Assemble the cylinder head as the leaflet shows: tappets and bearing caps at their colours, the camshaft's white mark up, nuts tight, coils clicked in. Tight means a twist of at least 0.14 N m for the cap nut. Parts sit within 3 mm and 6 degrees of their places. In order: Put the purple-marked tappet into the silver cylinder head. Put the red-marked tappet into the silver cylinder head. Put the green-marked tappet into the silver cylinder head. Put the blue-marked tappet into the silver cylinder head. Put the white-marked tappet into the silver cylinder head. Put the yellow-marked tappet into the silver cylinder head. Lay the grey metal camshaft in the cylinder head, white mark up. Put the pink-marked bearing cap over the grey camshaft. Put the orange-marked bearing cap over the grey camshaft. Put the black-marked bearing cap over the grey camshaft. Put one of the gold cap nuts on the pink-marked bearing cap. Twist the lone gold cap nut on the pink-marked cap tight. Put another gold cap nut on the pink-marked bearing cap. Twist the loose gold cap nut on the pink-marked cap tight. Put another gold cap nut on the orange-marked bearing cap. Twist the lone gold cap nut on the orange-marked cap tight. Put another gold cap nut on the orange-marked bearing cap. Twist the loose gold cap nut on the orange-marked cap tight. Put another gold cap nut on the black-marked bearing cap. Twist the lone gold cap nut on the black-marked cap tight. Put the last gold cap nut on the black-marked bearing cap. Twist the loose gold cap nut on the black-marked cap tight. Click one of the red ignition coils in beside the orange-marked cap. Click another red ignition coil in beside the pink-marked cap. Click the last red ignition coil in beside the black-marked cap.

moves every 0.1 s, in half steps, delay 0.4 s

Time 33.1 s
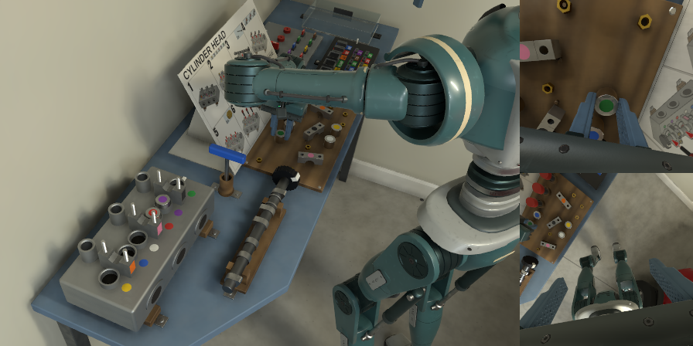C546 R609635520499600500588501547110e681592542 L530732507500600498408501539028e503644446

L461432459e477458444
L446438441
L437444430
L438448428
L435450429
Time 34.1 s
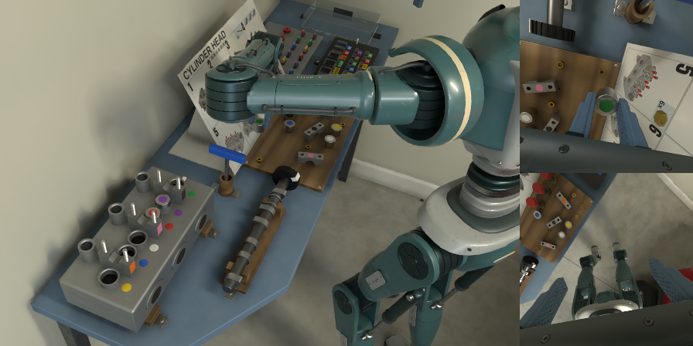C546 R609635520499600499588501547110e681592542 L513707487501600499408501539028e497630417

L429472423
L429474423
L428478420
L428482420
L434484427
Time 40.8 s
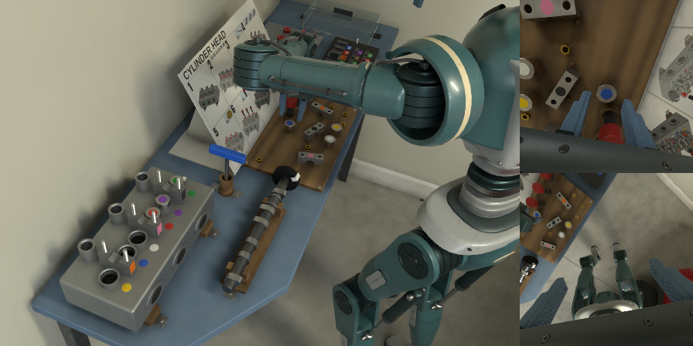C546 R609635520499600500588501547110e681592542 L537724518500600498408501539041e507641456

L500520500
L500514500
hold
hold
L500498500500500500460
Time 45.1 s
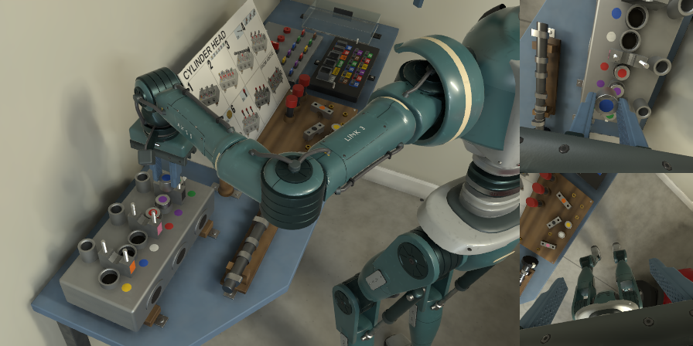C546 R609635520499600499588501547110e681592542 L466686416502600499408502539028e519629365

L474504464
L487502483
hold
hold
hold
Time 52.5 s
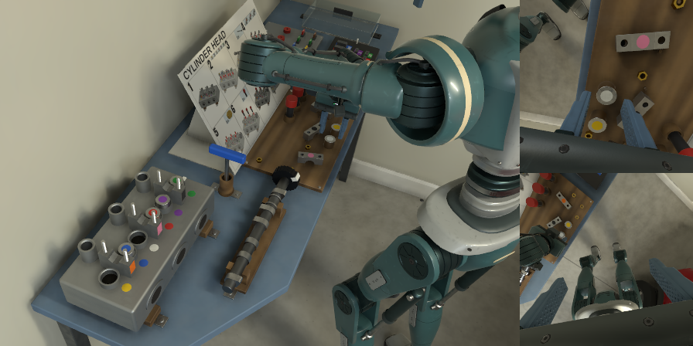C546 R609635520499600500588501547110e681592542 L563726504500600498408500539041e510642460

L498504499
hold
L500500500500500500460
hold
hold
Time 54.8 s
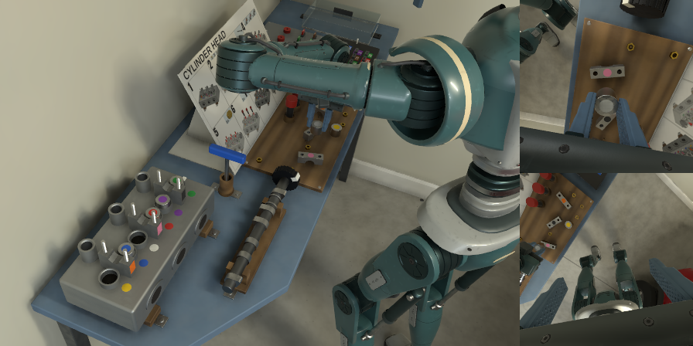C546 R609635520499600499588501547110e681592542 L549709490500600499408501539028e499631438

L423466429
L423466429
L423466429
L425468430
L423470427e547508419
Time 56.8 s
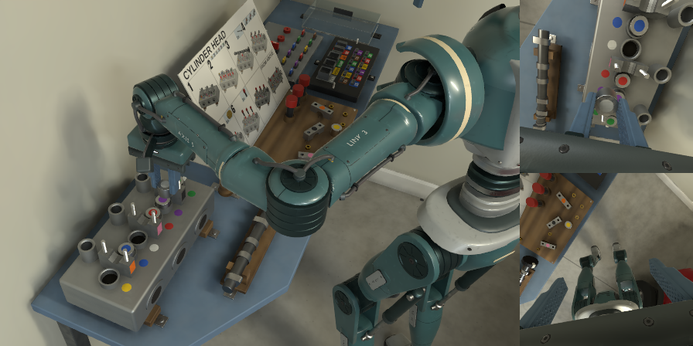C546 R609635520499600499588501547110e681592543 L466687413502600499408502539028e521630363

hold
hold
hold
hold
L500514500
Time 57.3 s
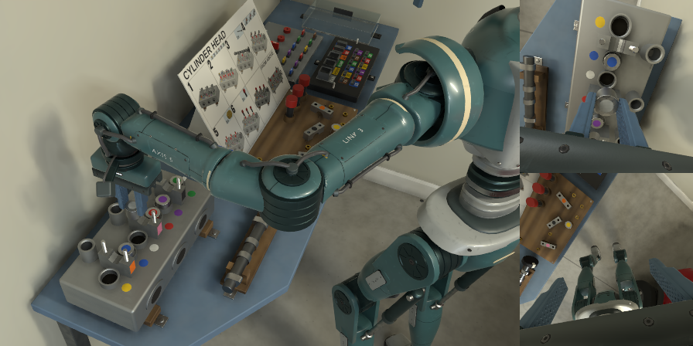C546 R609635520499600500588501547110e681592542 L454689402501600499408502539028e519630366

L500534500
L500554500
L500564500
L500562500
L500550500
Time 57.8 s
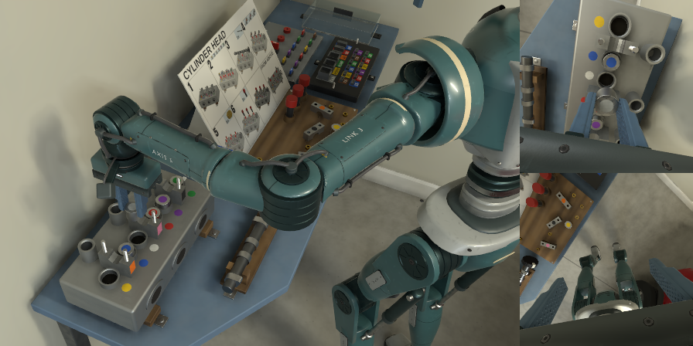C546 R609635520499600500588501547110e681592542 L454691402501600499408502539028e518630366

L500536500
L500526500
L501522498
L501520498e496508505
L500512500
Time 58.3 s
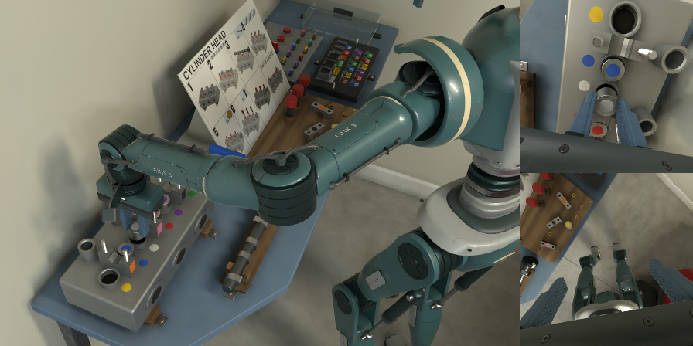C546 R609635520499600500588501547110e681592542 L454706402501600499408502539028e517630367

hold
hold
hold
L500502500500500500513
hold
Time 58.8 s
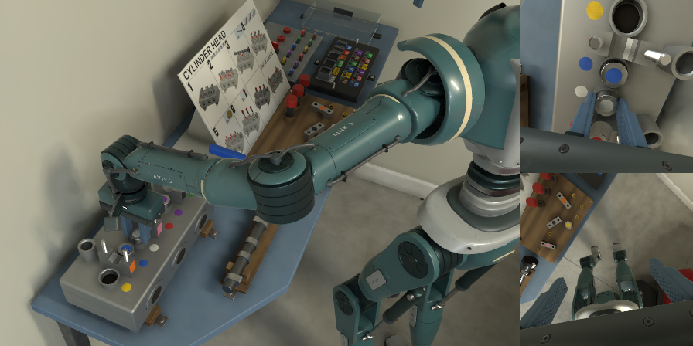C546 R609635520499600500588501547110e681591543 L454710402501600499408501539028e516631369

hold
L500500500
hold
hold
L500482500
L500460500
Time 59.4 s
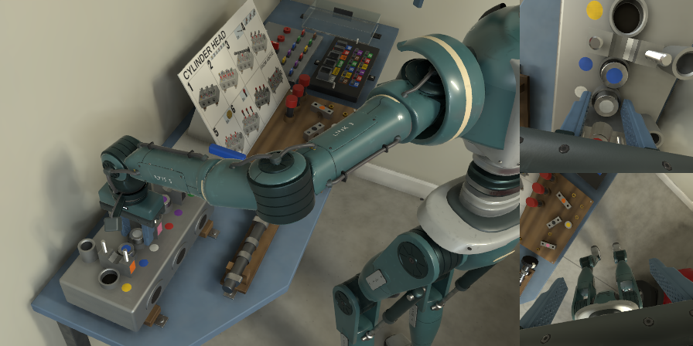C546 R609635520499600499588501547110e681591543 L454711402501600499408501539041e516631369

L500434500
L501416503500502500500
L509406510498504499500
L523408520499506497500e510502491
L543436542501508498500e510506491
L561472561500508500500e510504491
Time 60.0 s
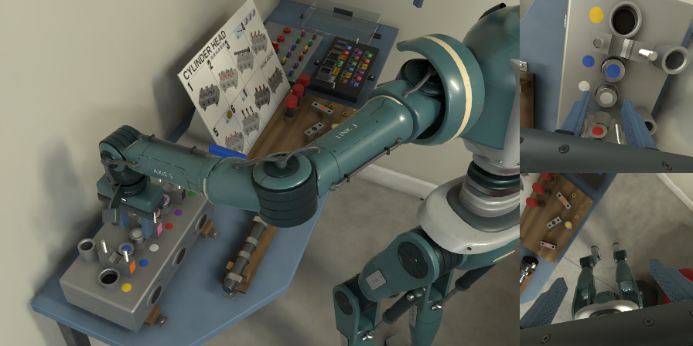C546 R609635520499600500588501547110e681591543 L454703402501600499408501539041e517631367

L572502573500510500500e506502494
L577520577500510500500
L579528578501510498500
L579528578501510498500
L577528579501510498500e480498521
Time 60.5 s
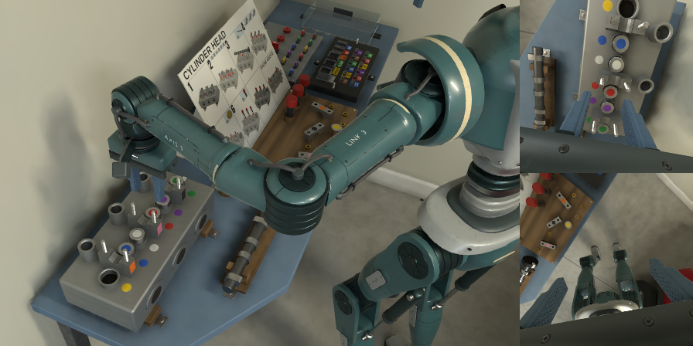C546 R609635520499600499588501547110e681592543 L462684411501600498410501544041e520631364

L577526577501510498500e477500524
L577526577501510498500e470494532
L577526577500508500500e465492541
L577528577500508500500
L575526577503510499500
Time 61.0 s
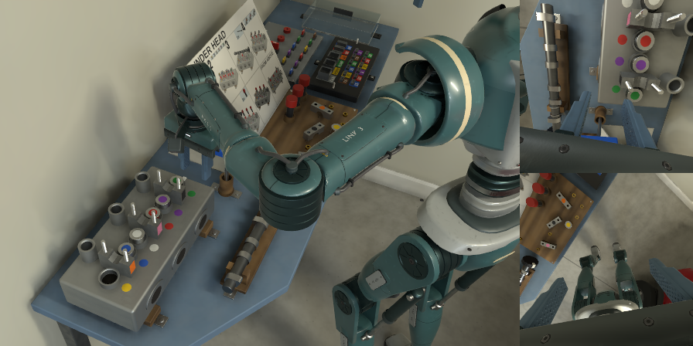C546 R609635520499600500588501547110e681592542 L483690431501600498415502552041e518630366

L578526575503510499500
L576526575500510500500
L577528577500510500500
L577526577501510498500e462496605
L577526577501508498500e470498612
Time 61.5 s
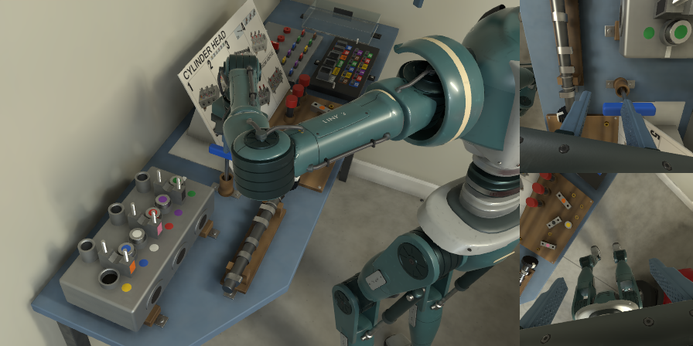C546 R609635520499600500588501547110e681592542 L504697451501600498419502559041e508628379

L575526577502508501500e479498622
L576526575502510501500
L577524577501510498500
L577526577501510498500
L577526577500510500500
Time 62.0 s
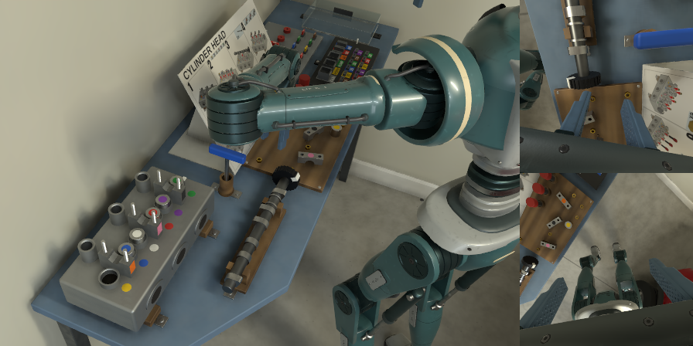C546 R609635520499600500588501547110e681592542 L524704471501600498425502566041e498627405

L576526575502510501500
L577526577503510499500e541520609
L577526577501510498500e548516605
L576526575500508500500
L568526568502508501500
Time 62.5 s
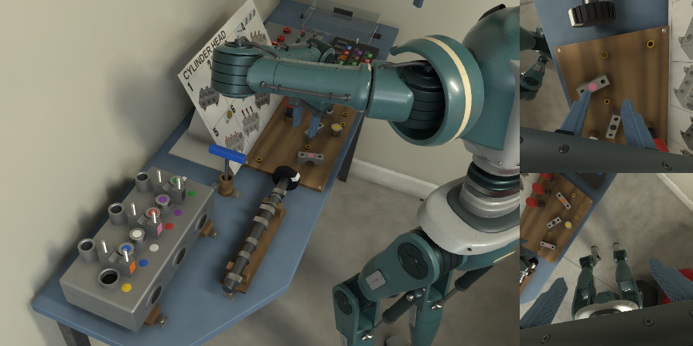C546 R609635520500600500588501547110e681592542 L544712491500600498431502572041e499630438

L558526558502508501500
L536528536
L516526516501502498500
L503518503
hold
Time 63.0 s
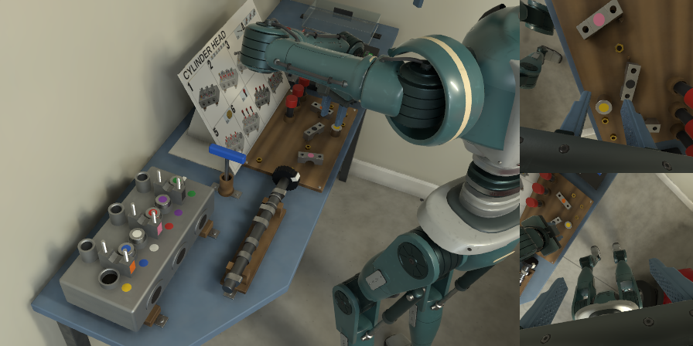C546 R609635520499600500588501547110e681592542 L564719511500600498437501578041e512636465

hold
hold
L497512501
L497522501
L500528500
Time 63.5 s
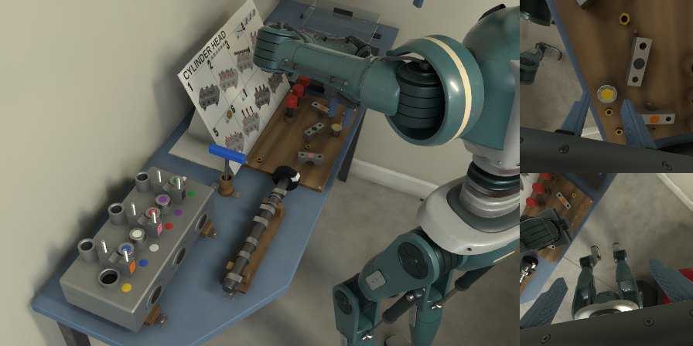C546 R609635520499600500588501547110e681592542 L569724516500600498439501579041e517641470

L500526500
L500526500
L500522500
L500512500
hold
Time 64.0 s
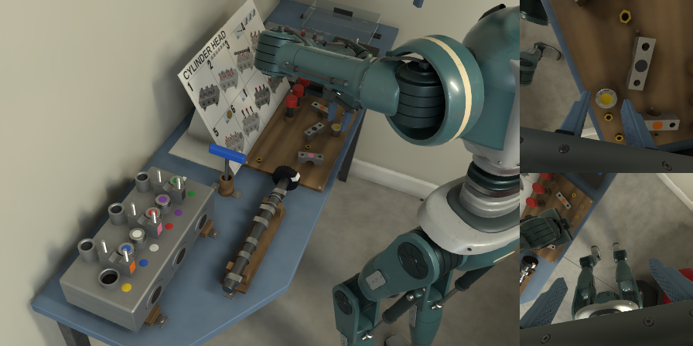C546 R609635520499600499588501547110e681592542 L569729516500600498439501579041e518643470

hold
L500500500500500500460
hold
hold
hold
hold
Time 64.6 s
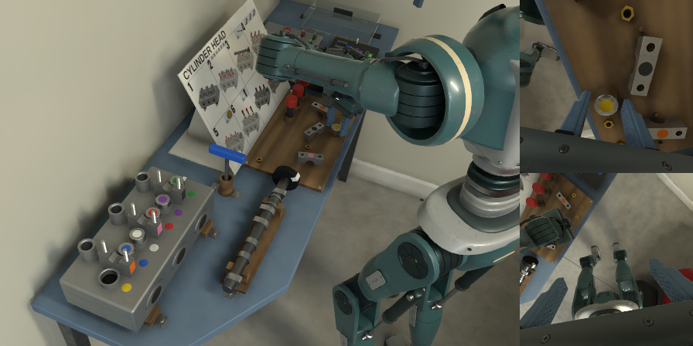C546 R609635520499600500588501547110e681592542 L569732516500600498439501579041e519645470

hold
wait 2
L500484500
L499464497e493474502
L492442493
L484430484500498500500
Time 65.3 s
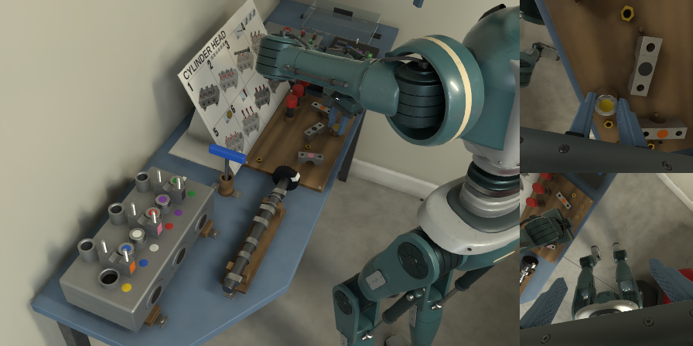C546 R609635520499600500588501547110e681592542 L569732516500600498439501579028e519645470

L468428464500494500500
L449436445500492500500
L437452432500492500500
L431464424498492499500e450468411
L430472421498492499500
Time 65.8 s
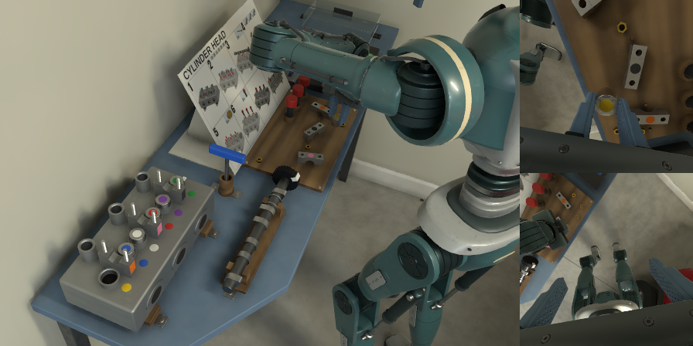C546 R609635520499600499588501547110e681592542 L567719514500600499438501579028e515638468

L429472423500492500500
L430472421499492502500
L428472420497492501500
L427472422498492499500
L428472420500492500500
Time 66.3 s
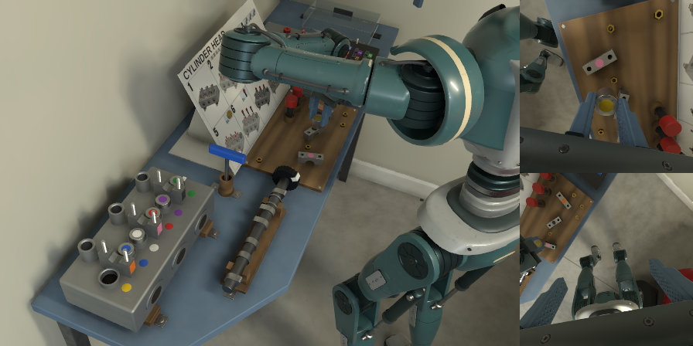C546 R609635520499600499588501547110e681592542 L549708494501600499432501574028e501629446

L430472421499492502500
L430472421497490501500
L427472422498490499500
L427472422500492500500
L428472420500492500500
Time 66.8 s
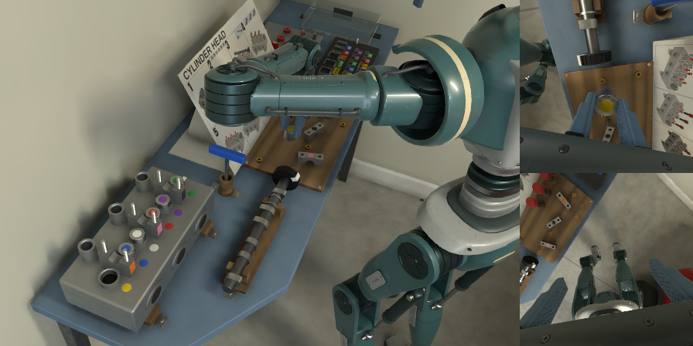C546 R609635520499600499588501547110e681592542 L531700473501600499427501569028e497626413

L428470420499490502500e555516407
L429474423499490502500e553518421
L429476423498492499500e550516435
L427480418498492499500e548514447
L428482420500492500500e542510457
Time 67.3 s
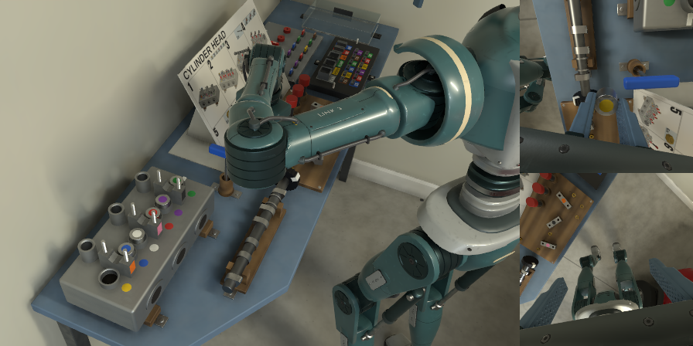C546 R609635520499600499588501547110e681592542 L512693453501600499422502562028e507627381

L428486420499492502500e538510464
L426488420497490501500e531510472
L424492419499490502500e524504481
L426496420500492500500e518502485
L427498418500492500500e511504491
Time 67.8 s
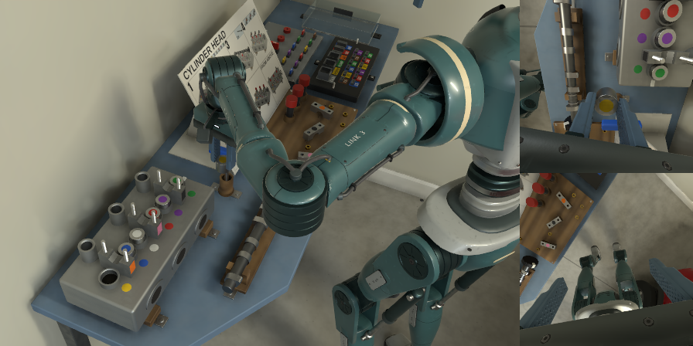C546 R609635520499600499588501547110e681592542 L493687432502600499417502556028e520631364

L426500420499492502500e506500496
L426504420497490501500e500498500
L426506420497490501500e489498509
L426508420499492502500
L425508422499492502500
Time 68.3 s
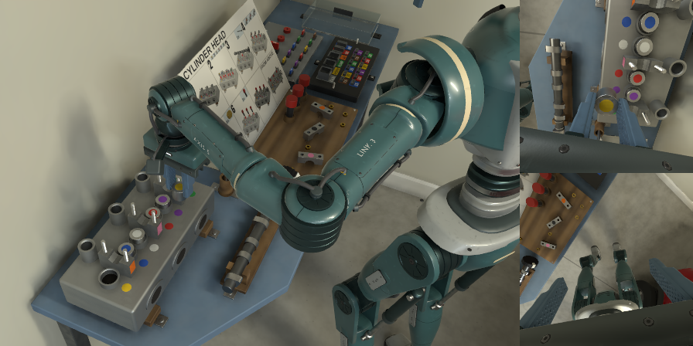C546 R609635520499600500588501547110e681592542 L473685410502600500413502549028e526633359

L430508425499492502500
L437506436499494502500
L453504452499496502500
L468504470497496501500
L486502487
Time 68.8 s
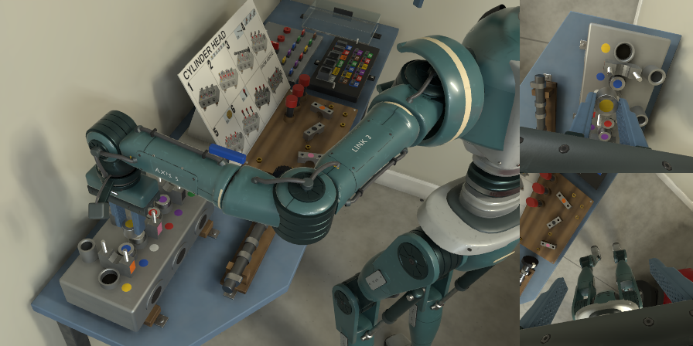C546 R609635520499600500588501547110e681592542 L453687389502600500409502542028e523632361

hold
hold
hold
L497516501
L497534501
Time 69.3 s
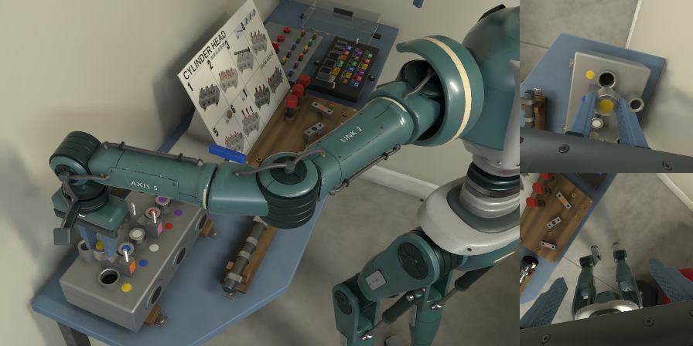C546 R609635520499600500588501547110e681592542 L444688379502600499408502539028e518631367

L499554502
L500566500e498514506
L500562500
L500550500
L500534500
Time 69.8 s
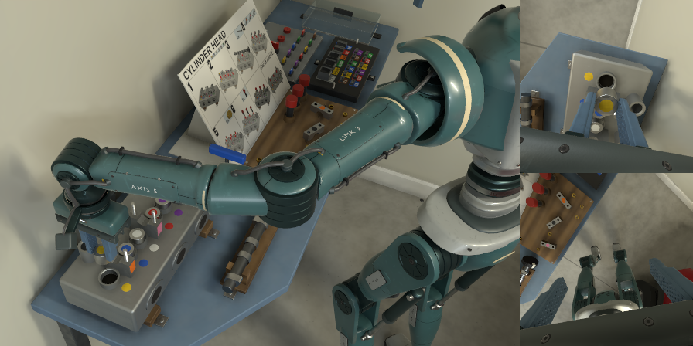C546 R609635520499600500588501547110e681592542 L444693380502600499408502539028e517631367

L500524500
L500522500
L500522500
L500512500
hold
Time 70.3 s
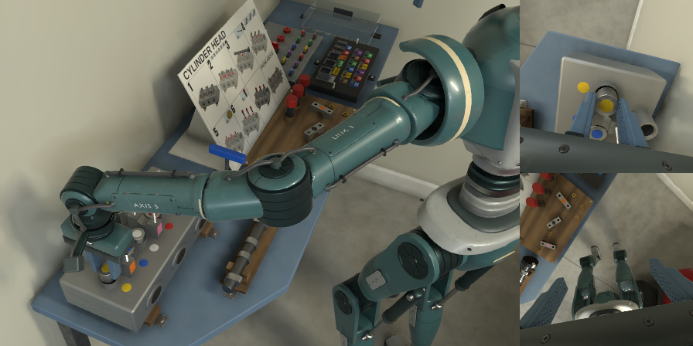C546 R609635520499600500588501547110e681592542 L444707379502600499408502539028e516633369

L500502500
hold
L500502500500500500513
hold
hold
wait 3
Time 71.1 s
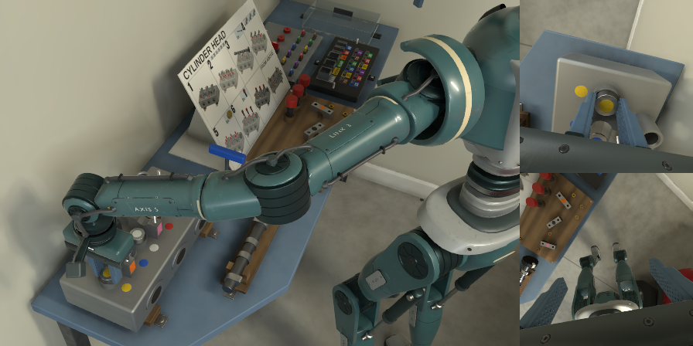C546 R609635520499600499588501547110e681592542 L444710380502600499408502539028e515633370

hold
hold
L500484500
L500466500
L500442500
L502424501
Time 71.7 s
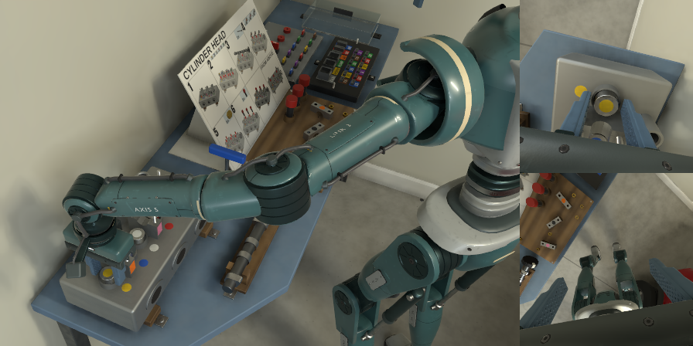C546 R609635520499600499588501547110e681592542 L444710380501600499408502539041e515633370

L508412503
L516412510501500498497
L534434524e527504476
L554466540500500500500
L569500551
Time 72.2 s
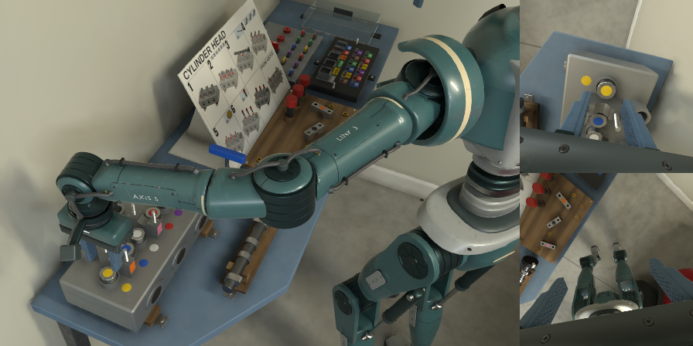C546 R609635520499600500588501547110e681592542 L445697380501600499408502539041e517632368

L579526554
L580538557
L582540558e533514477
L582540558e527516484
L582540558
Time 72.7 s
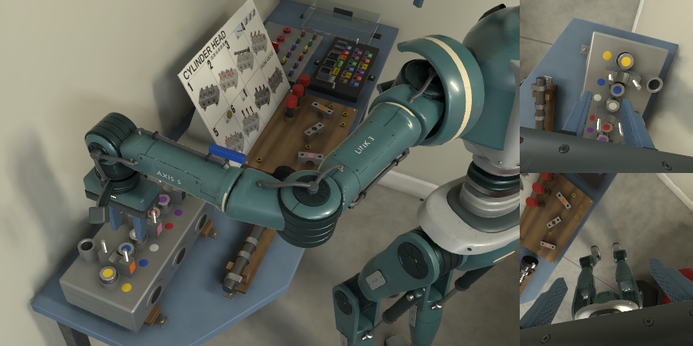C546 R609635520500600500588501547110e681592542 L457686389501600499408501539038e525632360

L579540559
L580540557e510506495
L580540557e508504494
L580538557e500502500
L581538555e492500506
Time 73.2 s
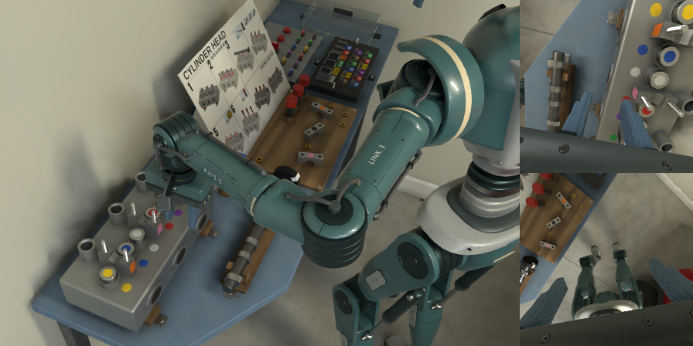C546 R609635520500600499588501547110e681592542 L479696404501600499408501539038e533635354

L578538556e484502509
L578538556e475504517
L578538556
L569534551e451480532
L560530542e443468542
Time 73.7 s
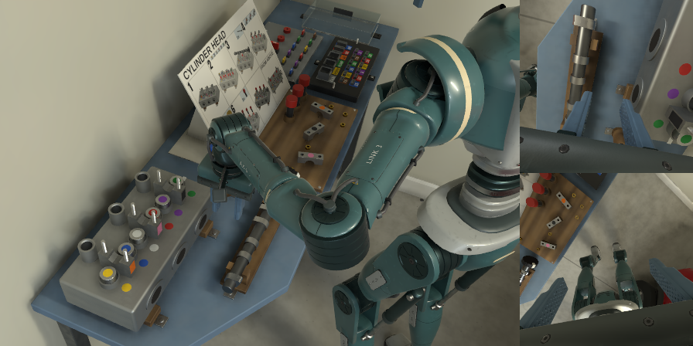C546 R609635520499600500588501547110e681592542 L500707418501600499408501539038e534635354

L540528526e455478538
L519526513e471490528
L505516504e487494513
hold
hold
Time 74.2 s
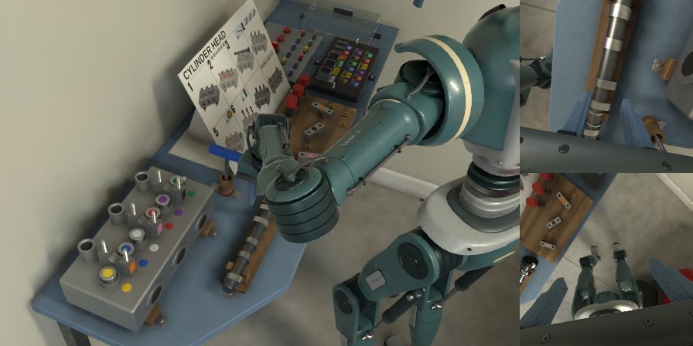C546 R609635520499600500588501547110e681592542 L518716431501600499408501539038e523632362

hold
L500514500503500510500e494492504
L500528500507500522500e488486511
L501532498512500527500e486484516
L500528500513500530500e483486519
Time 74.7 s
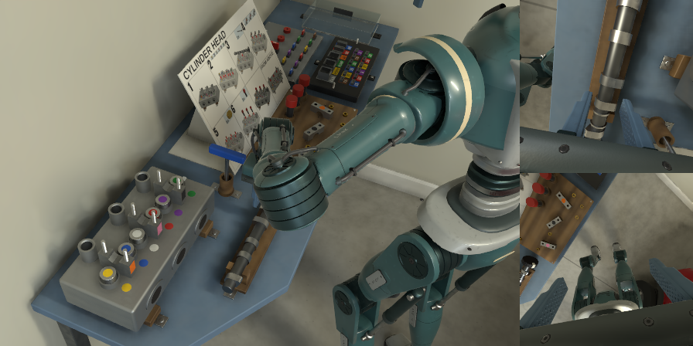C546 R609635520499600500588501547110e681591543 L520719432501600499408502538038e519630365

L500522500512500532500e481494523
L499516502514500532500e475498530
L497512501514500534500e469502540
L496510501512500534500e462510555
L492508504514500532500
